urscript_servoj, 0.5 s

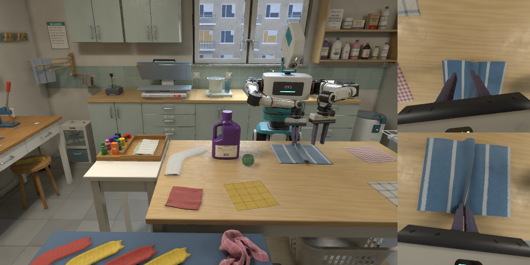R joints 86 3 -102 114 -119 89 -69, 360 46 22, 36 1 -93, 5 -100 1, 5. L joints 98 18 -96 65 -82 91 63, 569 114 129, 0 0 -100, 28 -96 0, 44. Torso joints 376. Base. Camera 1905 -361 681, -92 -14 -37, -15 99 0
servoj([1.4961, 0.0562, -1.7730, 1.9935, -2.0726, 1.5492, -1.2021]) # right
rq_move(246) # right
servoj([1.7149, 0.3123, -1.6687, 1.1294, -1.4253, 1.5819, 1.0996]) # left
rq_move(168) # left
set_torso([0.376])
set_base([0.000, 0.000, 0.0000])

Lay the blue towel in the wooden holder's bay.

servoj([1.4959, 0.0549, -1.7729, 1.9920, -2.0719, 1.5499, -1.2015]) # right
rq_move(251) # right
servoj([1.6230, 0.1876, -1.6894, 1.0231, -1.4717, 1.4981, 0.9444]) # left
rq_move(169) # left
set_base([0.000, 0.000, -0.0004])
